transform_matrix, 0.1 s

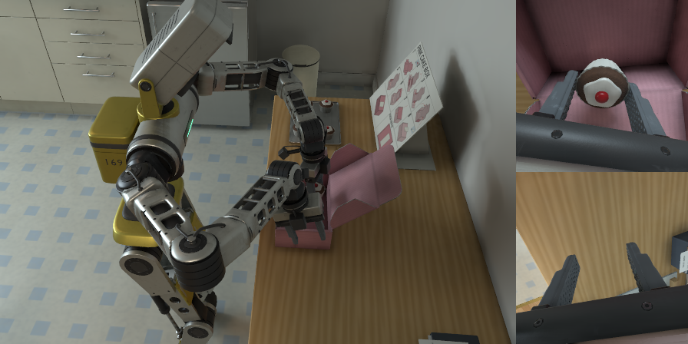R 425 -204 233, 31 1 -95, 95 1 31, 57. L 451 66 128, 14 -5 -99, 33 94 0, 56. Base. Camera 377 -956 1140, -7 73 -68, 100 9 -1
right matrix: -0.013 0.952 0.306 0.425 1.000 0.012 0.005 -0.204 0.001 0.306 -0.952 0.233; gripper: 0.057
left matrix: -0.934 0.330 0.135 0.451 0.326 0.944 -0.048 0.066 -0.144 0.000 -0.990 0.128; gripper: 0.056
base: 0.000 0.000 0.000

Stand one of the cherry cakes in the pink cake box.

left matrix: -0.935 0.329 0.135 0.451 0.325 0.944 -0.048 0.066 -0.143 -0.001 -0.990 0.097; gripper: 0.053
